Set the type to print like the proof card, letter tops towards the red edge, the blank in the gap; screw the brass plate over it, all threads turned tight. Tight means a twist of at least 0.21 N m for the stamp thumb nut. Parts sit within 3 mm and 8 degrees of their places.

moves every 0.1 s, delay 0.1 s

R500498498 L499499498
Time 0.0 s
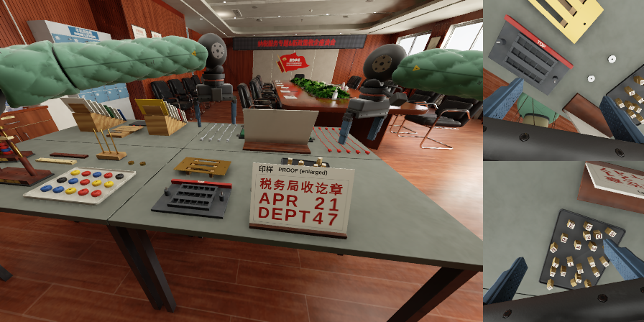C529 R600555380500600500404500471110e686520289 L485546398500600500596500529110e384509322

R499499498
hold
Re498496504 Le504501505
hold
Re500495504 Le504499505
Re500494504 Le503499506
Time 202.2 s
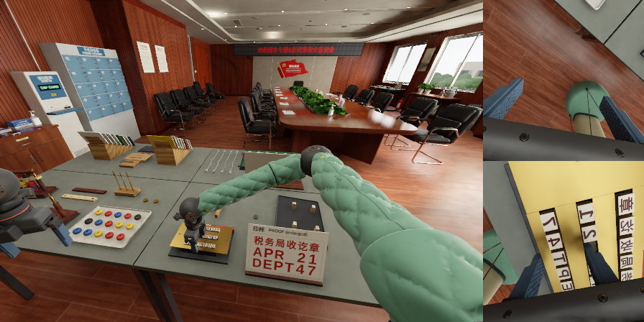C529 R459675370500600500513500599057e576574382 L367615325500600500596500529110e314554209

hold
hold
R501497499 L503499500500500500460
R501490500 L508500502500498500460
R501481500 L515502506500494500460
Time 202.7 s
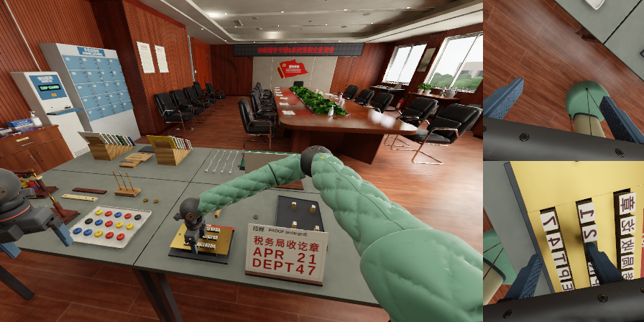C529 R459676371500600500513500599065e576575382 L367615325500600500596500529110e314554210

R501473499e498487501 L526505511500490500460
R503470500500499500476e500483502 L537508515500486500464
R515472507500496500500e512484500 L546511519500483500500e504497551
R529480514500493500500e526489497 L549513521500481500500e506496555
R541484522500490500500e537489495 L552511523501480500500e509492559
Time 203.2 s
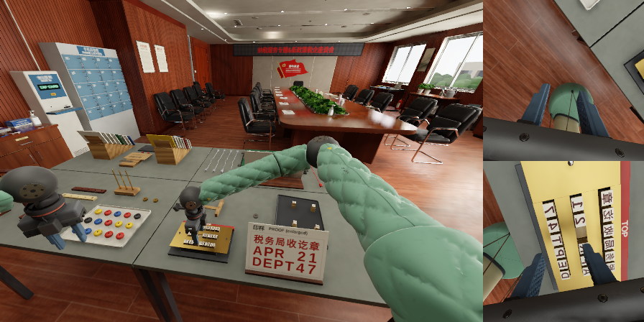C529 R463662372500600500509500600044e580566383 L384619333500600500586500550040e315552225

R548492524500488500500e540493493 L553514522500480500500
R549495525500487500500 L551512523500481500500
R548497526500487500500 L550513523500480500500
R548498526500487500500 L550513523501480500500
R548499525500488500500e536497489 L549513524501480500500e523503559
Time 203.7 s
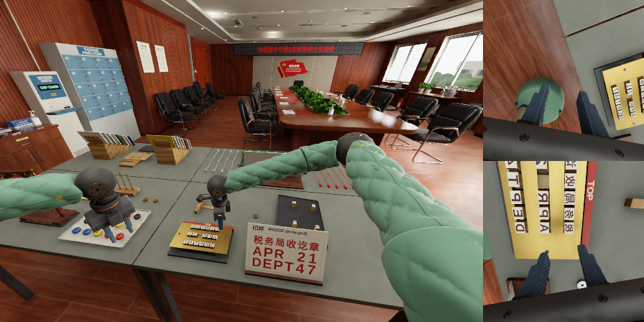C529 R486659386500600500487500599041e603561377 L410627345499600499562501578040e321550255

R549498525500488500500 L548513524501480499500e526503558
R550498526500487500500 L550513525500480499500e530506559
R549499526500487500500 L549513525500480500500e531509556
R549500526500488500500 L549514525501481500500e533511553
R548496526500488500500 L548511526501481500500
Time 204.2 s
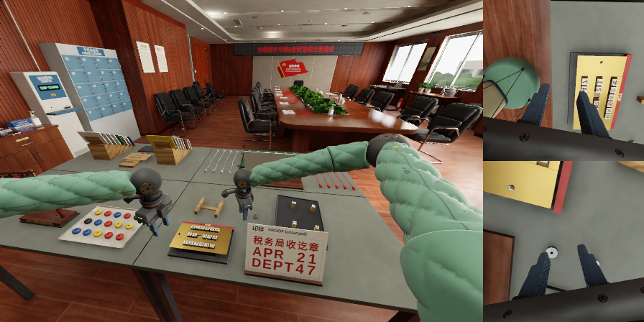C529 R511660400500600500464500593041e624559369 L435635359499600499530501595040e333553284

R549499525500487499500 L548514526501480500500
R548498526501487499500 L548512526501480500500
R549498525501487500500 L549514524501480500500e543514546
R548498525500487500500e519501487 L549513523500480499500e542513542
R547498525500487499500e514499490 L548512522500480499500
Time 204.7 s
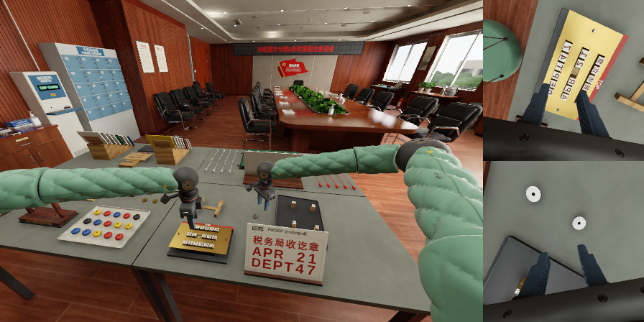C529 R536658414499600500444499583041e641558358 L460642372499600500495500600040e352557308

R547497526500487499500e512500491 L548513521501480500500
R547500524500488500500e513503490 L549515519501480500500
R542499523501489500500 L549512518501481500500
R538500520501490500500 L551512517501480500500
R527502514500492499500 L552514515501480500500
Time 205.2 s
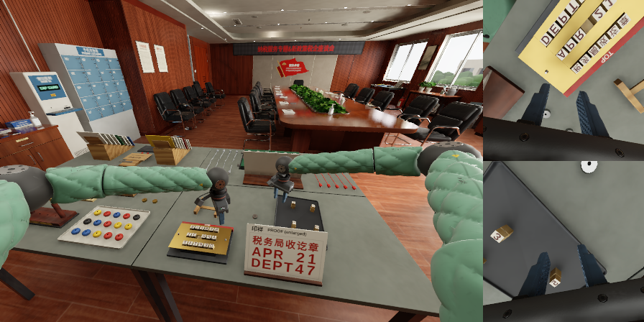C529 R560660427500600500427500568041e650558351 L486650384499600499459500591040e374564326

R515502507500496499500 L551514513501481499500
R505500503501498500500 L550517511501481499500
L548519509501481500500
L544525507500484500500e550523516
L533528506501488500500e541523511
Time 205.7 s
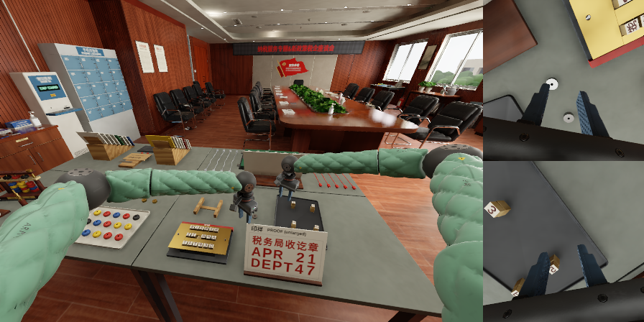C529 R566661430500600500423499563041e653559348 L513660390499600500430500572040e399573338

L518525503501493500500e528522506
L506517501501497499500e514516502
L500507500
L499502498
hold
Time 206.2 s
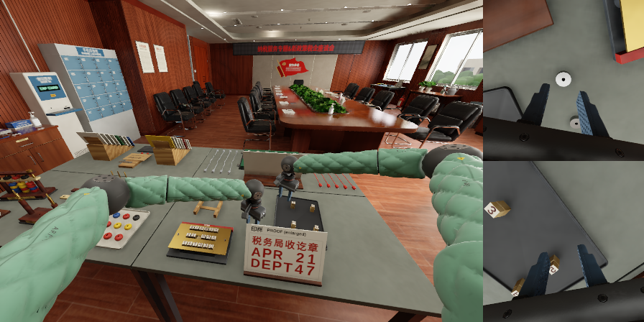C529 R565661430500600501423499564041e652559348 L519670392500600500424500565040e409580340

hold
hold
hold
R498498498 L499498499
R497498498 L498498499
L498498499
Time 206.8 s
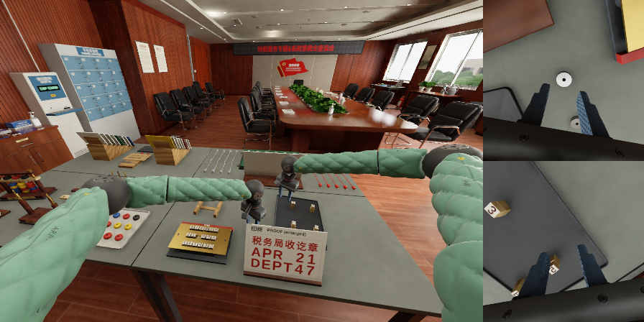C529 R565661430500600500423499564041e652559348 L519670392500600500424500565040e408580340

hold
hold
L500500499500498500500
L499501499500496500500
L499504498500493500500
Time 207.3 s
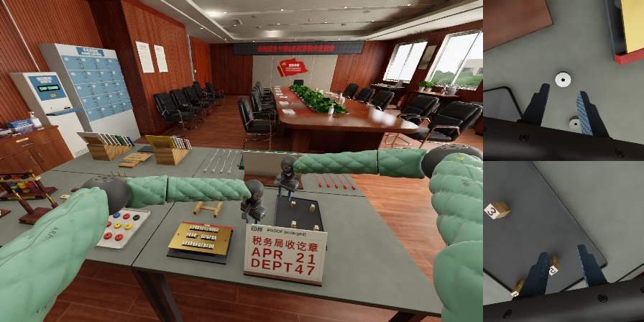C529 R565661430500600500423499564041e652559349 L519671392500600500423500563040e408580340

L499507498500489500500
L500510498500486500500
L500511498500484500500
L500512498500483500500
L500511498500484500500
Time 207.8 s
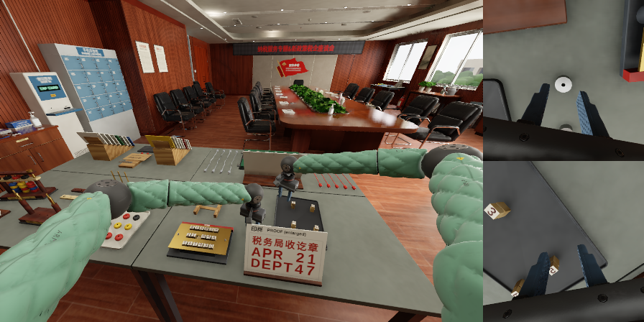C529 R565661430500600500423499564041e652559349 L519675392500600500412500547040e409584340

L500509498501486500500
L499507498501490500500
L499508498500494500500
L499509499
L500508499
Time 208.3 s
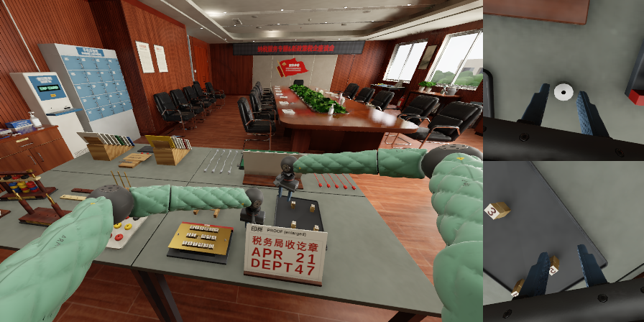C529 R565661430500600501423499564041e652560349 L519682392500600500403500526040e410588339

L499504499
hold
hold
L500498499500500500460
hold
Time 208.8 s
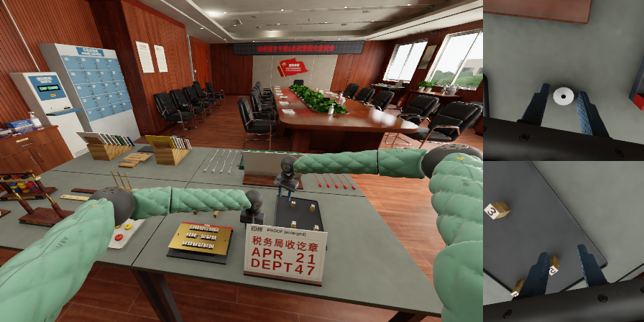C529 R565661430500600500423499564041e652559348 L519684392500600500403500526040e410590339

hold
hold
L499497499
L499489499
L499480499
L500467499
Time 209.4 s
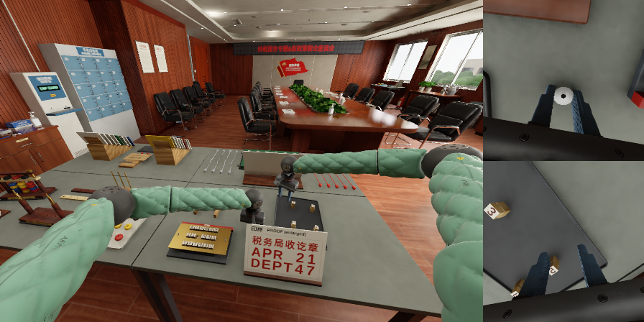C529 R565661430500600500423499564041e652559348 L519681392500600500403500526025e410589339

R498497498 L498459497
R494495497500498499500 L488455497500495500500
R487494495500496499500 L475458496500490500500
R474494491500491500500 L461470495500485500500
R462495488500486500500 L453481494500482500500
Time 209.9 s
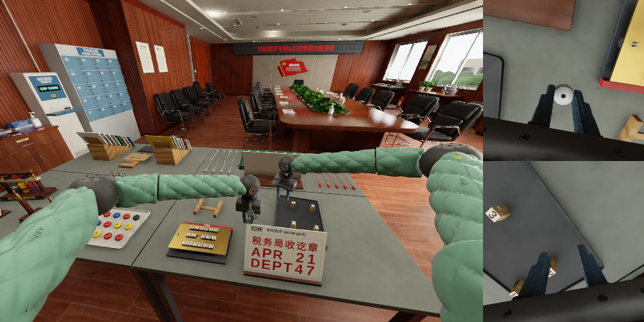C529 R562660429500600500421500561041e651559349 L514664391500600500402500519025e402579338

R453497485500483500500e472501522 L451490494500481500500e463494485
R449498483500482500500e468500524 L452494494500481500500
R448501483500481500500e465504525 L452496494500481500500
R449504483500481500500e464506524 L451498493500481500500
R456514485500483500500e464510523 L451498493500481500500
